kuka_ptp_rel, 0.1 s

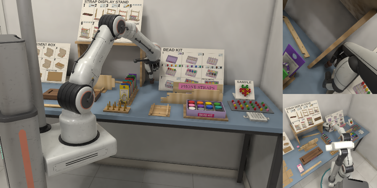R joints -23 36 83 58 32 -101, 735 411 73, 25 18 -95, 45 85 28, 23, tips 24 36 155, 24 97 156, 9 62 105, -14 57 94, -30 55 85. Torso joints 401. Base. Camera -269 -928 543, 54 77 -34, 82 -57 1

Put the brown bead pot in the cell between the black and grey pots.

PTP_REL {A1 -0.17, A2 0.43, A3 -0.72, A4 -1.23, A5 -0.02, A6 1.23}
GRIP(22.3)
